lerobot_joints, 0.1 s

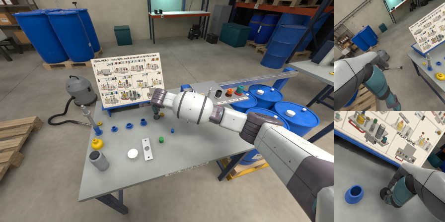R joints 83 33 -68 93 29 -75 65, 826 -100 33, -1 1 -100, 99 -13 -1, 12, tips 21 35 153, 23 81 155, 8 54 93. L joints 60 79 -3 109 76 -86 20, 635 544 434, 1 0 -100, -100 -1 -1, 119, tips 21 14 152, 30 -130 154, 6 -130 154. Torso joints 430. Base. Head -14 44. Camera 219 -20 647, 70 -18 -69, -24 -97 0
{"right_j1.pos": 82.5, "right_j2.pos": 33.0, "right_j3.pos": -68.3, "right_j4.pos": 92.8, "right_j5.pos": 28.5, "right_j6.pos": -74.9, "right_j7.pos": 65.4, "right_grip.pos": 10, "right_thumb_x.pos": 21.0, "right_thumb_y.pos": 35.2, "right_thumb_z.pos": 153.2, "right_index_x.pos": 23.0, "right_index_y.pos": 80.8, "right_index_z.pos": 155.0, "right_middle_x.pos": 7.9, "right_middle_y.pos": 54.3, "right_middle_z.pos": 92.8, "left_j1.pos": 60.0, "left_j2.pos": 78.8, "left_j3.pos": -3.2, "left_j4.pos": 109.4, "left_j5.pos": 76.5, "left_j6.pos": -85.8, "left_j7.pos": 20.1, "left_grip.pos": 100, "left_thumb_x.pos": 21.4, "left_thumb_y.pos": 13.5, "left_thumb_z.pos": 151.9, "left_index_x.pos": 29.9, "left_index_y.pos": -129.6, "left_index_z.pos": 153.6, "left_middle_x.pos": 5.8, "left_middle_y.pos": -130.1, "left_middle_z.pos": 154.5, "t1.pos": 430.0, "forward.pos": 0.0, "left.pos": 0.0, "turn_left.pos": 0.0, "pan.pos": -14.1, "tilt.pos": 43.9}

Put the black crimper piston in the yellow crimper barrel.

{"right_j1.pos": 82.5, "right_j2.pos": 33.0, "right_j3.pos": -68.3, "right_j4.pos": 92.8, "right_j5.pos": 28.5, "right_j6.pos": -74.9, "right_j7.pos": 65.4, "right_grip.pos": 4, "right_thumb_x.pos": 21.6, "right_thumb_y.pos": 40.2, "right_thumb_z.pos": 153.2, "right_index_x.pos": 23.9, "right_index_y.pos": 75.6, "right_index_z.pos": 155.2, "right_middle_x.pos": 7.8, "right_middle_y.pos": 54.6, "right_middle_z.pos": 92.9, "left_j1.pos": 59.9, "left_j2.pos": 78.8, "left_j3.pos": -3.2, "left_j4.pos": 109.4, "left_j5.pos": 76.5, "left_j6.pos": -85.8, "left_j7.pos": 20.1, "left_grip.pos": 100, "left_thumb_x.pos": 21.4, "left_thumb_y.pos": 13.5, "left_thumb_z.pos": 151.9, "left_index_x.pos": 29.9, "left_index_y.pos": -129.6, "left_index_z.pos": 153.6, "left_middle_x.pos": 5.8, "left_middle_y.pos": -130.1, "left_middle_z.pos": 154.5, "t1.pos": 430.0, "forward.pos": 0.0, "left.pos": 0.0, "turn_left.pos": 0.0, "pan.pos": -14.1, "tilt.pos": 43.9}
